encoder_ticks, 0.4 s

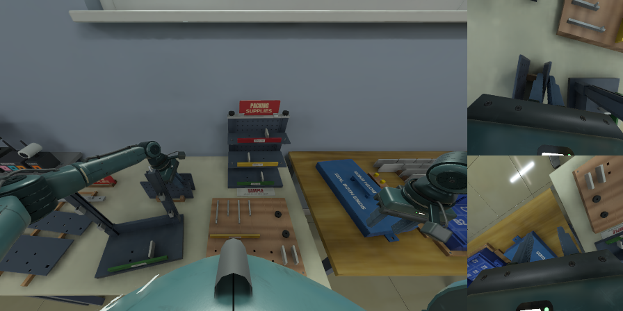R joints 20 100 -36 128 88 -72 -129, 299 -399 226, 0 -1 -100, 30 95 -1, 48. L joints 65 39 -84 65 96 -65 -70, 542 230 88, 0 -34 -94, -100 0 0, 11. Torso joints 496. Base. Head 0 42. Camera 113 0 642, 74 0 -67, 0 -100 0
2276,3188,1636,3500,3046,1227,578,48,2782,2497,1097,2787,3139,1309,1247,11,496,0,0,2048,2047,2526

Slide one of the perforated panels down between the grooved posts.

2276,3187,1637,3500,3046,1227,578,48,2782,2496,1097,2787,3139,1309,1247,0,496,0,0,2048,2047,2526
